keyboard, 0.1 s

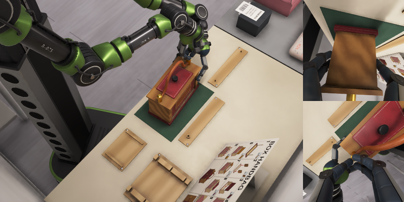R 105 1057 821, -1 100 -1, -96 -1 -28, 0, tips 0 -9 146, 12 5 145, -12 7 146. L 101 1168 818, -45 59 -68, 84 0 -55, 95, tips 0 57 146, 12 -56 147, -12 -56 147. Base. Camera 2039, -4 86 50, 100 4 0

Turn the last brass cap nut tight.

R> f2 e7 L> x16 thumb 0 -5 1 index 0 3 1 middle 0 2 1
